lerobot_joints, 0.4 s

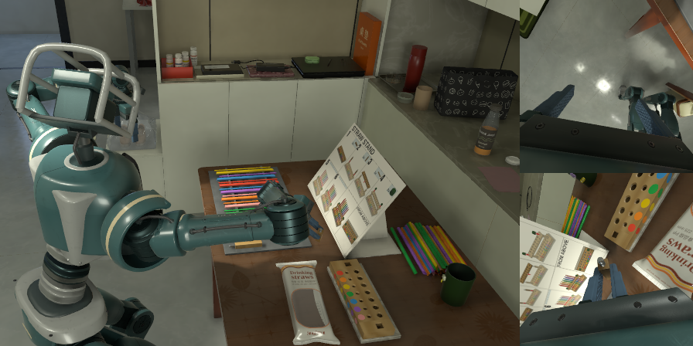R joints 111 48 -126 111 -131 72 -23, 554 -302 884, 61 -36 -71, -79 -26 -55, 15. L joints 1 102 9 110 105 -95 21, 353 440 973, 0 0 -100, 0 -100 0, 110. Torso joints 304. Base. Camera -355 -1002 1766, 59 62 -52, 74 -67 4
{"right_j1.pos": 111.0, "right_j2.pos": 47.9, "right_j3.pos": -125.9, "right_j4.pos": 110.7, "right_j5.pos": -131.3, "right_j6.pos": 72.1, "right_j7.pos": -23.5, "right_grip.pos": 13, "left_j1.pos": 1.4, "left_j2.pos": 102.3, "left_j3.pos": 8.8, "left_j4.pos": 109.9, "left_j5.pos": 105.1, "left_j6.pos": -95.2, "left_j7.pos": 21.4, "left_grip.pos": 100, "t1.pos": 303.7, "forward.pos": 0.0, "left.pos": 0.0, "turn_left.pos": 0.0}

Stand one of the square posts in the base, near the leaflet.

{"right_j1.pos": 109.6, "right_j2.pos": 53.6, "right_j3.pos": -124.9, "right_j4.pos": 103.4, "right_j5.pos": -131.7, "right_j6.pos": 65.5, "right_j7.pos": -67.1, "right_grip.pos": 0, "left_j1.pos": 1.4, "left_j2.pos": 102.2, "left_j3.pos": 8.7, "left_j4.pos": 109.9, "left_j5.pos": 105.0, "left_j6.pos": -95.1, "left_j7.pos": 21.4, "left_grip.pos": 100, "t1.pos": 304.3, "forward.pos": 0.2, "left.pos": 0.0, "turn_left.pos": 0.0}
